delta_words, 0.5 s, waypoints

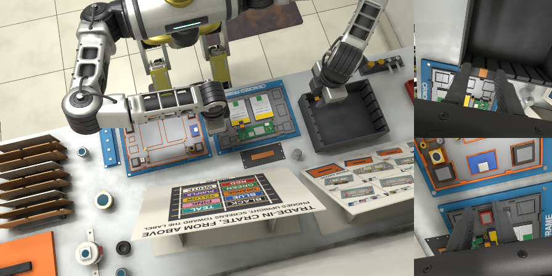R -4 942 326, 0 100 0, -24 0 97, 26. L 297 892 391, 0 100 0, 24 0 -97, 33. Base. Camera 989, -2 96 29, 100 2 0

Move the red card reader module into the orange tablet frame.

R right 30 down 27 away 6 tipaway 0 L right 57 up 1 away 13 tipaway 0 close 4 B500500500
